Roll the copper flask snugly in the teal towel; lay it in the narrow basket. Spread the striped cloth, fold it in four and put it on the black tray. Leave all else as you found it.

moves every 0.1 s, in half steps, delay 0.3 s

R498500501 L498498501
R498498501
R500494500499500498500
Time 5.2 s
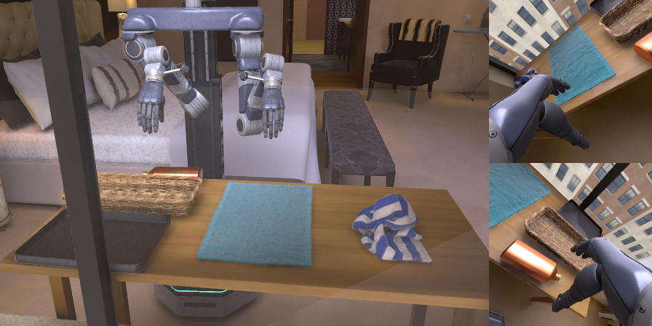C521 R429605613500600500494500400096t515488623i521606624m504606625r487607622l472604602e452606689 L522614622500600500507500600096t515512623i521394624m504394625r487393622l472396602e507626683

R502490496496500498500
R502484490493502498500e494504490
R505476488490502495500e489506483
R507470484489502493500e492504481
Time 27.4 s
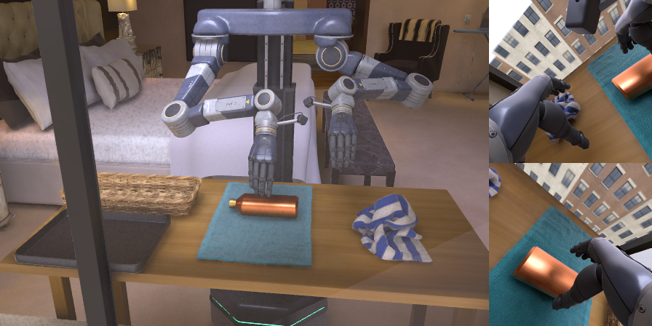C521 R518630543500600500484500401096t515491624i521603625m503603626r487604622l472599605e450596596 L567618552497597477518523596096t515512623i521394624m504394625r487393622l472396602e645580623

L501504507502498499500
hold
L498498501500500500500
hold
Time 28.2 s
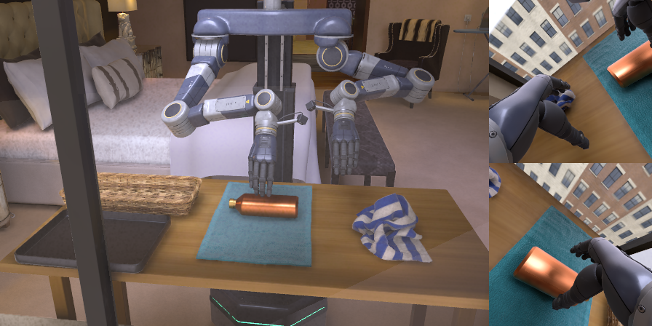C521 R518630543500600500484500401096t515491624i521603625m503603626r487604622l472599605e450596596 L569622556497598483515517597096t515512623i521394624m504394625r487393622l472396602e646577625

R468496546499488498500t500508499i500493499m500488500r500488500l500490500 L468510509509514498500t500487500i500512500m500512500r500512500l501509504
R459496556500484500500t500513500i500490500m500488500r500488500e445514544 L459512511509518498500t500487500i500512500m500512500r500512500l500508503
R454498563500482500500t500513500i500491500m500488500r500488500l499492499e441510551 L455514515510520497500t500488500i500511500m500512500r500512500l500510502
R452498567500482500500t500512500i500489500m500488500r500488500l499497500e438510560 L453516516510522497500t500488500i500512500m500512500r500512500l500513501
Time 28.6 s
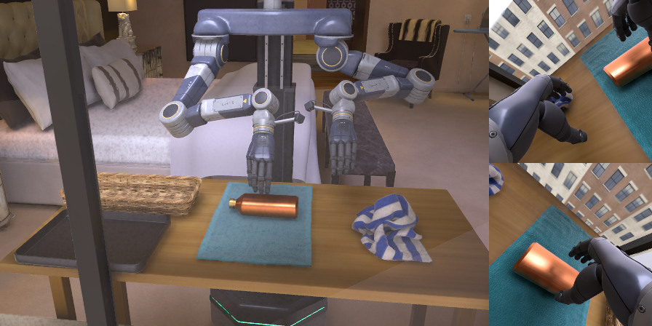C521 R516629546500600500488500401073t515504624i521591626m504593625r487592622l473585610e447597598 L567623557497599485519515597079t515500624i521407625m504405625r488405622l472403606e646577623

R451498568500482500500t500509500i500489500m500488500r500490500l500496500e440508565 L452518517510522497500t500490500i500512500m500512500r500512500l500511500
R455504570501482502500t500502500i500489500m500495500r500495500l500497500 L455520525510520497500t500491500i500506500m500507500r500505500l500510500
R460512573501482502500t500503500m500496500r500497500 L463524537507518496500t500498500i500504500m500505500r500505500l500503500
R468522580500484500500t500501500i500498500 L472530553504514499500t500498500m500503500r500503500l500504500
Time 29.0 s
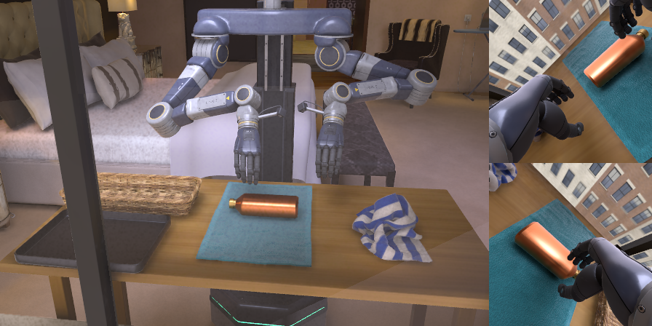C521 R506629559500600499500499400047t515517624i521581626m504578625r487577622l472575609e434600610 L558627560498600493533507594049t515485624i521422626m504420625r488420622l473417610e643576612

R476532583499486498500t501511498i500495498m500495499e448486581 L479534571501512502500t500497499i500504499e497524518
R482540578500486500500t500502500i500500499m500499500 L486536573498510501500t499500500i500501500l500499500e501524528
R486544567500488500500 L492540565t500496499i500503499m500501499l500501500e500526531
R492544549i500502501 L495542546500504500500t500500501i500499500m499500500e498524528
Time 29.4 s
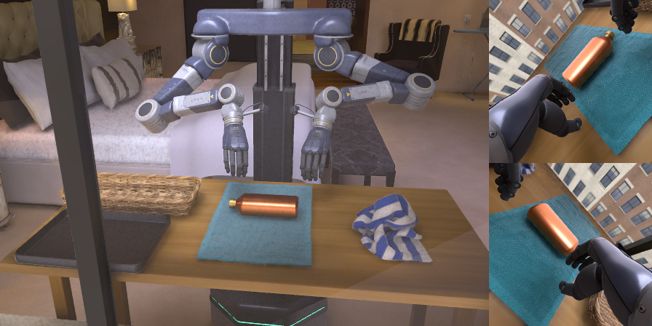C521 R498632575500600499514499401034t515522625i521570626m504571625r487571622l472572609e422601627 L550633568500600499546501589034t515478624i521430626m504429625r488428622l472425610e640579607

R496544529500496500500 L495540528m499500500e498518520
R499540514 L498536513500502500500t500501500m500500501
R498534504 L500534506
R500524503 L500526503
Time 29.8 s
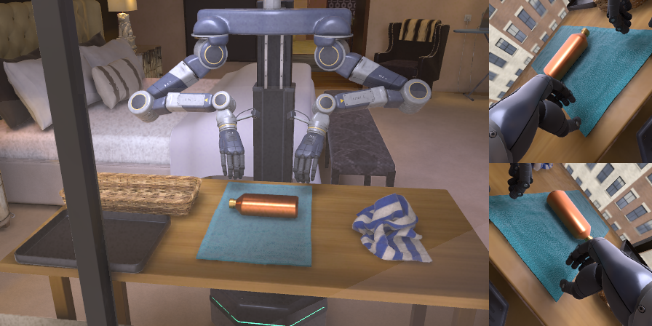C521 R495641589501600498522498402030t515525624i521570625m504569625r487570622l472572609e413596640 L548641581499600498551502586029t515475624i521432625m504430625r488429622l472427610e640585613

R500516503 L501516502
R498508501
hold
hold
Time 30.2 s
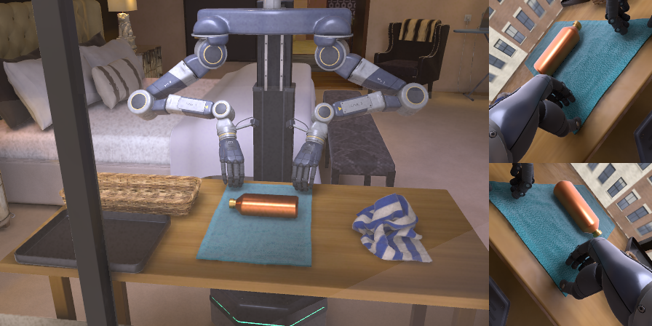C521 R495648591500600498523498403030t515524624i521570626m504570625r487570622l472572609e413596642 L547649583499600498551502586031t515476624i521431625m504430626r488429622l472427610e639587615

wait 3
L500500503
hold
hold
R501502502 L500502503
R501504502 L500504503
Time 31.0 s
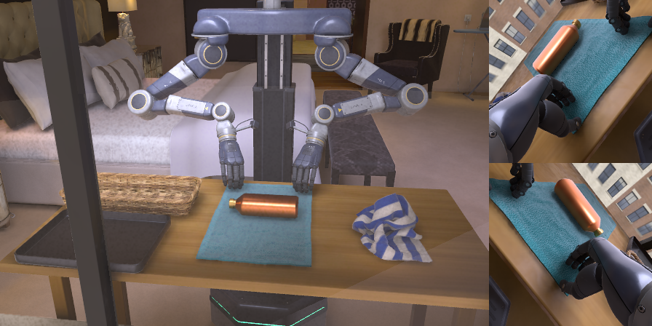C521 R494649591500600498523498403030t515524624i521570626m504570625r487570622l472572609e413596642 L547650583499600498551502586031t515476624i521431625m504430626r488429622l472427610e639588616

R500504503
L501502502m500500499
hold
Lt500500501
Li500499501
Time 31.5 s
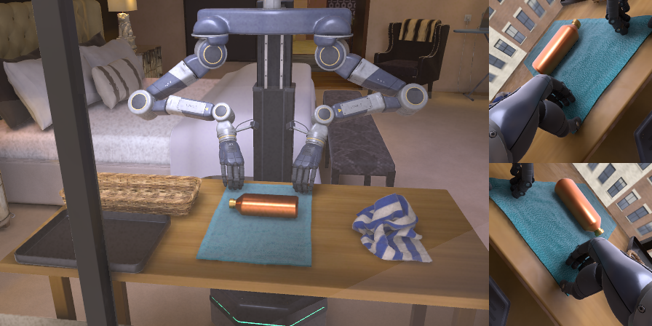C521 R494650591500600498523498403030t515524624i521570626m504570625r487570622l472572609e413596642 L547650583499600498551502586031t515476624i521431625m504430626r488429622l472427610e639588616

R501504502t500499500 L500504503
R501506502 L501506502
R500506503 L501508502
hold
Lt501501500m500500501
Ri501500500 Li501499500
Rt500503500i500495500m500496500r500496500l500496500 Lt501495500i500506500m500503501r500504500l500504500
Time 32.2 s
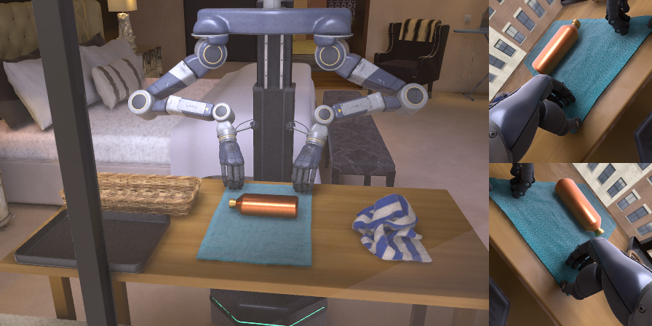C521 R495650591500600498523498403031t515524624i521570626m504570625r487570622l472572609e413596642 L547650583499600498551502586030t515476625i521430626m504430625r488429622l472427610e639588616

Rt500504500m500495500r500495500l500495500 Lt500495500m500505500r500505500
Ri500494500m500495500r500495500l500495500 Li500507500m500506500r500505500l500505500
Rt500505500i500494500m500495500r500495500l500495500 Lt500494499i500508499m500506499r500505500l500505500
Ri500494500m500495500r500495500l500495500 Lt500495500i500508499m500506500r500505500l500506500
Rt500505500i500493500m500494500r500495500l501494500 Li500508499m500506500r500505500l500506500
Rt501505500i500492499m500494500r500495500l501494500 Lt500496500i500502499m500505500r500505500l500506500
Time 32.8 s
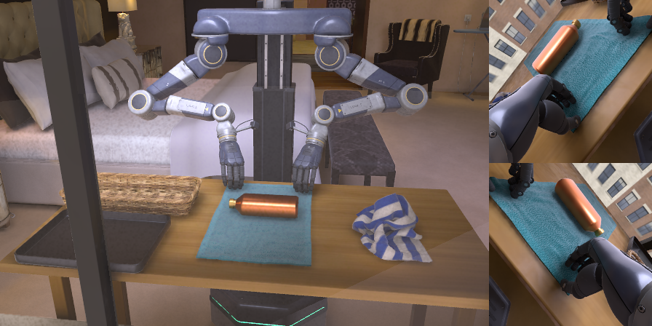C521 R495650591501600498523498403024t515526624i521566626m504566626r487565622l472567609e413596642 L547650583499600498551502586023t515472625i521435626m504434626r488434622l472432610e639588616

Rt501505500i500491499m500494500r500495500l500494500 Lt501495499m500506499r500505500l500506500
Rt500505500i500491499m500494500r500495500l500495500 Lt501494499m500506499r500505500l501506500
Rt500505500i500497499m500494499r500495500l500495500 Lm500506500r500505500l501506500
Rt500505500m500493499r500494500l500495500 Lt500496500m500503500r500505500l500506500
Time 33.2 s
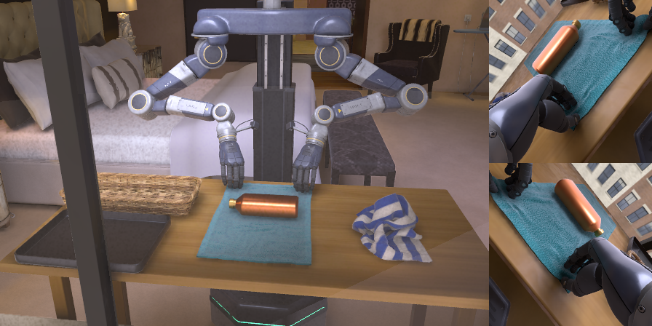C521 R495650591501600497523497403014t515531624i521560626m504559626r487559622l473560609e413596642 L547650583499600498551502586014t514468625i521439626m504439626r488441622l472440610e639588616

Rt500506500m500493499r500494500l500495500 Lm500500499r500506500l500506499
Rt500507499m500498499r500494500l500494500 Lt500497500m500500499r500506500l500505499
Rt500507500r500495500 Lt500496500r500505500
Rt500508499
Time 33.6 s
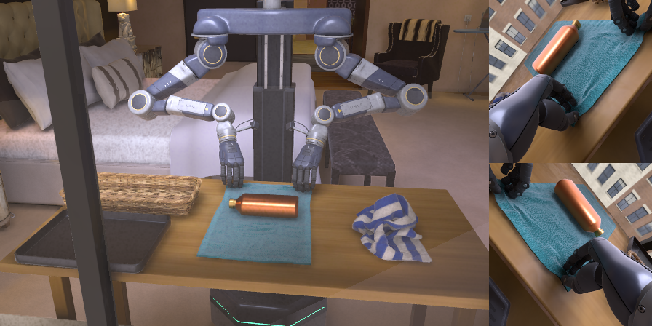C521 R495650590501600497523497403007t515535625i522558626m504555626r487553622l472554609e413596642 L547650583499600498552502586008t515463624i521439625m504442626r488447622l472447610e639588616

Rt500510497i499494498m500495498r500500499l501501500 Lt500496500i500501500
Rt502525489i499485495m501490496r500500499 Lt500496500m500501500
Rt505537479i498478491m501485494l500501500 Lt500495500
Rt506541475i498477489m501484492 Lt500495500
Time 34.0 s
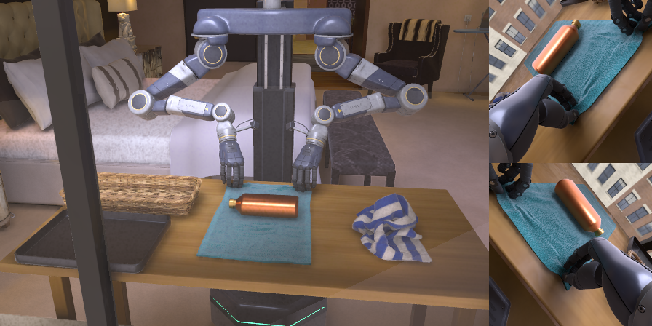C521 R495650591501600498523497403003t516539626i521559626m504556626r487548622l472549609e413596642 L547650583499600498551502586006t515460624i521438625m504441625r487452622l472451609e639588616

Lt500495500
Rm501484492 Lt501492497i500505499m500503499r500493500l500493500
Ri496478489l500499500 Lt503476489i499514496m500508497r500494500
Rr500499500 Lt505461478i499523491m501514494r500497500l500496500
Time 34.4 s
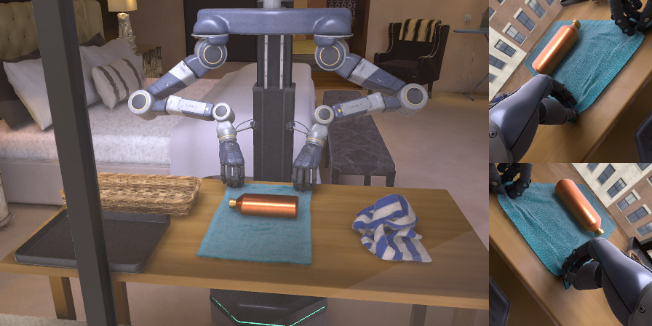C521 R495650591501600497523497403000t516541625i524555625m503555626r487548621l472550609e413596642 L547650583499600498551502586003t515457625i521437626m504441626r487453622l472451609e639588616

Lt505459476i499524490m501515494
hold
hold
Lt503466478i490517492
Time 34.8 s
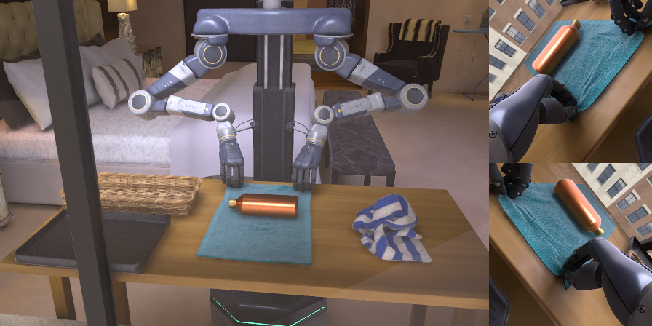C521 R495650591501600497523497403000t515541624i522556625m504555626r487548621l472549609e413596642 L547650583499600498551502586000t517454624i522439626m504441626r487448622l472445609e639588616

hold
Li490518492
Li493520491
hold
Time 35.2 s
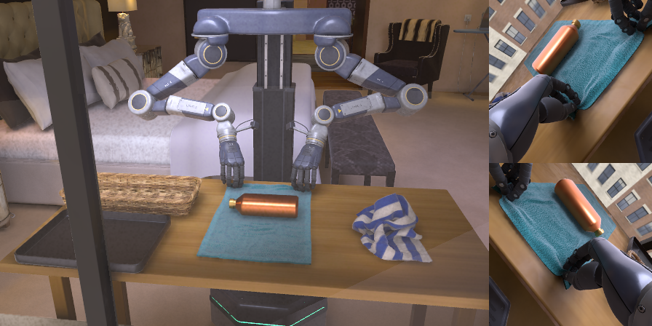C521 R495650591501600497523497403000t515541624i522556626m504555626r487547621l472549609e413596642 L547650583499600498551502586000t517448623i528442625m503443625r488448622l472446609e639588616

Li496523490
R498502501 L503502500i495522490
R497496500503500500500 L503494500
R496480498 L502480496t502484488i493510495
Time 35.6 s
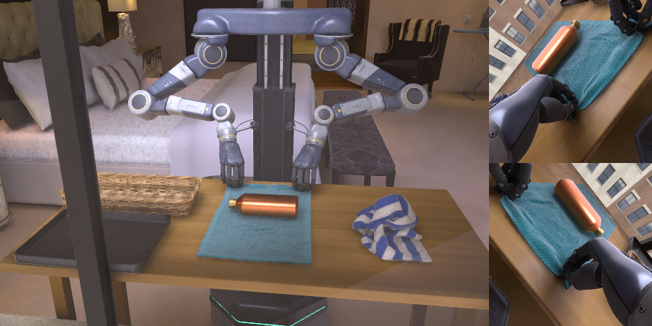C521 R495650591501600497523497403000t515541624i522556626m504555626r487547621l472549609e413596642 L547650583499600498552502586000t516447622i525441626m503442626r487448622l472446609e639588616

R496462495 L499462493502500499500t501496498i496504499m500502499
R498452494501500502500 L498452494i496504498
R499450493 L496450495i497507497
R499458493 L498456494502500499500t504497496i498509495
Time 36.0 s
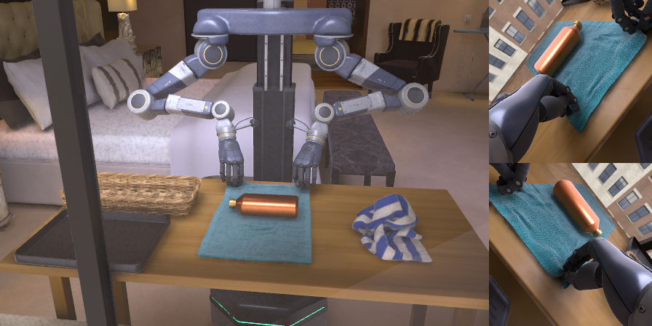C521 R494647590501600499523499403000t515541624i522556625m504555627r487547621l472549609e412595642 L547647582499600499551501586000t517424609i523454620m505454621r488448622l472446609e639587615

R497470497 L497470497t505498496
R500482500503500500500 L497484500t504500499i499508496
Lt502506505i500502499m500497502
R500498503500500500500 L501498502t500513509i500497501m499495503
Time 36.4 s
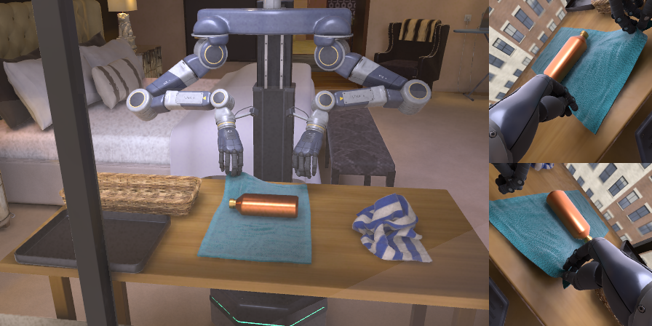C521 R494637588500600499523499403000t515541624i522556625m504555627r487547621l472549609e413595639 L547637580500600500551500586000t514425609i522453621m504455620r488448622l472446609e639584611

Lt499519512i501493503m499493504
R498500501 Lt498525514i501490503m499491504
Lt497525514i502491503
R500504503 L495506504500498500500t496527513i502491502m498489504r500498500l500499501
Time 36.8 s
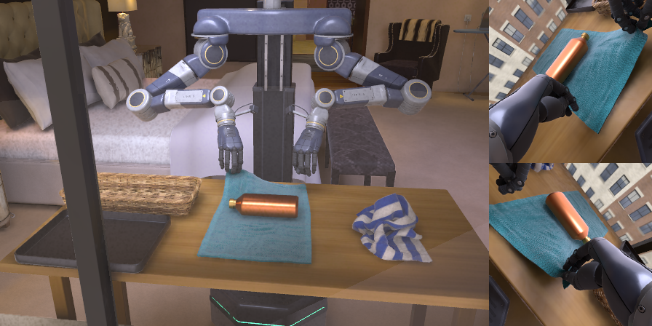C521 R494636588500600500523500403000t515541624i522556625m504555627r487547621l472549609e413595638 L547636580500600500551500586000t515427610i522453621m504455621r488448622l472446609e639584610

R501514504 L491516508498494501500t495535514i503487502m497483504r500491500l499491501
R501522504 L488530513498490501500t494544513i503481502m498477504r500481500l499485501
R501526504 L485544516497486500500t496539508i503482501m500481502r500484500l500485500
R501522504 L486548514497488500500t499526502i500488500l501487499
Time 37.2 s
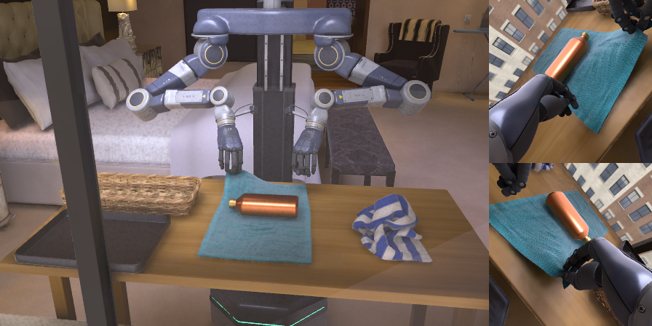C521 R494637588500600500523500403000t515541624i522556625m504555627r487547621l472549609e413594638 L546637581500600500550500586000t514432616i524447622m503451622r488447622l472445609e639585610

R501514504 L491544511498494501500t502513499i499495500m501493500r500493500l501492499
L497534505i498498501
L498522501500498500500t502504499i498500501m501498500
R501500502 L500512500i497500501
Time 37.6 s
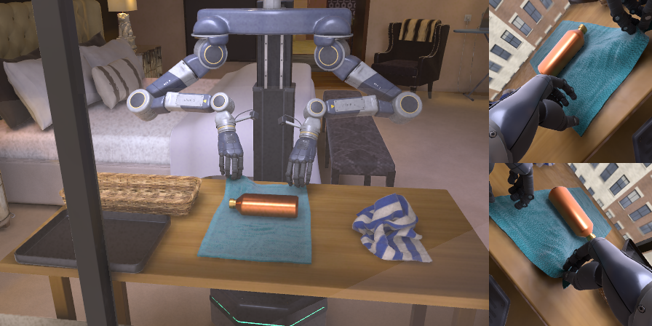C521 R494642589500600500523500403000t515541624i522556625m504555627r487547621l472549609e413595639 L543646583500600498543502590031t511475626i526428624m503430625r487430622l472427609e634594613

L501506502500500500500t503501499
hold
Lt504501499i498500500
Lt505501500m501500500
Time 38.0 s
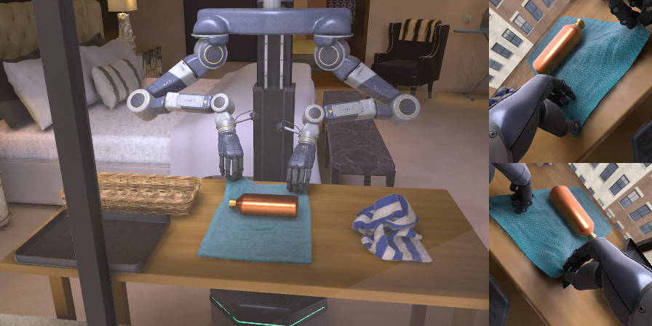C521 R494642589500600500523500403000t515541624i522556625m504555627r487547621l472549609e413595640 L543650583499600498542502591037t511479625i523427625m503427625r487426622l472425609e633596614

Lt503496500i499504500m500505500r500506500l500505500
hold
Lt501497501r500506500l500505500
Lt500497500i500504500m500505500r500506500l500505500
Lt500496500r500506500l500505500
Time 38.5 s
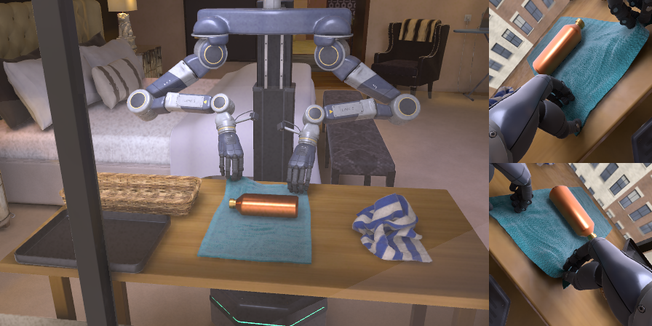C521 R494642589500600500523500403000t515541624i522556625m504555627r487547621l472549609e413595640 L543650583499600498542502591035t514478624i521428625m504429625r487429622l472427609e633595614

Li500504500m500505500r500506500l500505500
Lt501496500i500504500m500505500r500506500l500505500
Lt501496500i500504500m500505500r500506500l500505500
Lt501495500i500504500m500505500r500506499l501505500
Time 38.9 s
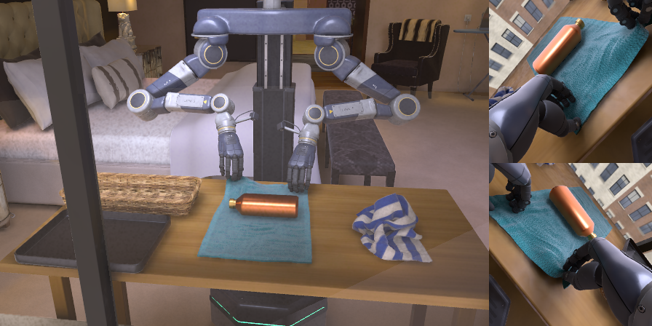C521 R494642589500600500523500403000t515541624i522556625m504555627r487547621l472549609e413595640 L543650583499600498542502591028t514476624i521432625m504433625r487436622l472433609e633595614

Li500505500m500505500r500506499l501505500
Lt500495500i500505500m500506500r500506500l500505500
Lt500495500i500506500m501506500r500505500l500505500
Lt500495500i500506500m501506500r500505500l500505500
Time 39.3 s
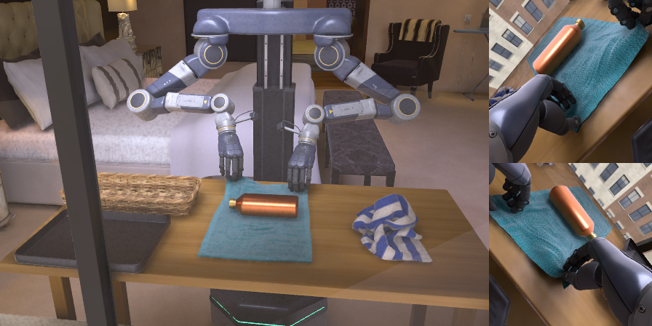C521 R494642589500600500523500403000t515541624i522556625m504555627r487547621l472549609e413595640 L543650583499600498542502591021t515473624i521435625m503437626r487444622l472439609e633595614

Lt500494500i500507499m500507499r500505500l500505500
Lt500494500i500508499m500507499l500505500
Lt500494500i500508499m500501499l500505500
Lt500493500
